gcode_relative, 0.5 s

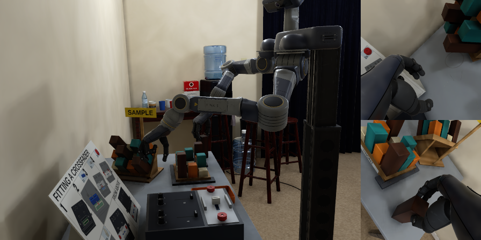R 431 -107 954, 0 0 -100, 82 58 0, 32, tips 15 22 124, 24 70 125, 6 70 125, -10 41 64, -21 39 58. L 601 349 1002, 0 0 -100, -100 0 0, 52, tips 15 -13 124, 24 -80 125, 6 -80 125, -10 -40 66, -21 -39 60. Base. Camera 405 1406 1378, 9 -97 -21, -100 -8 -4

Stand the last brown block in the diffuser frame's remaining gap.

T1 G91 G1 X20.1 Y12.7 Z43.9 A0.0 B0.1 C-2.4 S17.4
T1 M100 (thumb) 0.0 3.1 -0.7
T1 M100 (index) 0.0 -2.8 -0.4
T1 M100 (middle) 0.4 -2.5 0.2
T1 M100 (ring) 0.1 0.3 -4.5
T1 M100 (little) -0.5 0.5 -2.9
T2 G91 G1 X0.0 Y0.0 Z0.0 A0.0 B0.0 C0.0 S51.6
